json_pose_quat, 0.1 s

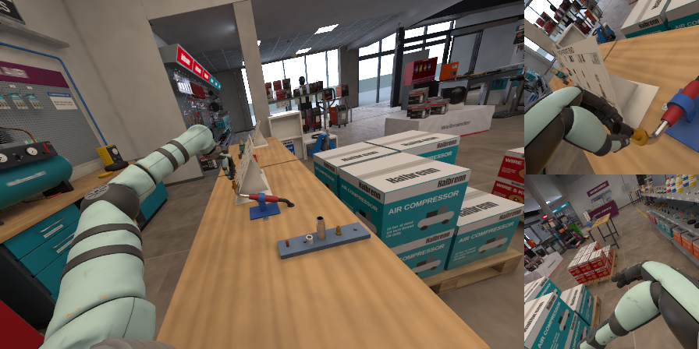R 385 -243 340, 73 58 -37, 57 -81 -14, 81, tips 13 -10 103, 18 89 104, 3 90 105. L 522 654 202, 2 -1 -100, -85 -53 -1, 15, tips 13 -25 105, 20 -53 106, 5 -52 105. Base. Head 47 12. Camera 202 69 438, 59 72 -37, 71 -68 -19
{"right": {"position": [0.385, -0.243, 0.340], "rotation": [0.223, -0.798, -0.213, -0.517], "gripper": 0.081, "thumb": [0.013, -0.010, 0.103], "index": [0.018, 0.089, 0.104], "middle": [0.003, 0.090, 0.105]}, "left": {"position": [0.522, 0.654, 0.202], "rotation": [0.002, 0.874, -0.485, 0.010], "gripper": 0.015, "thumb": [0.013, -0.025, 0.105], "index": [0.020, -0.053, 0.106], "middle": [0.005, -0.052, 0.105]}, "base": [0.000, 0.000, 0.000], "head": [0.823, 0.206]}

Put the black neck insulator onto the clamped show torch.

{"right": {"rotation": [0.223, -0.798, -0.213, -0.518]}, "left": {"gripper": 0.000, "thumb": [0.013, -0.029, 0.104], "index": [0.019, -0.050, 0.105], "middle": [0.005, -0.050, 0.104]}, "base": [0.000, 0.000, -0.001]}
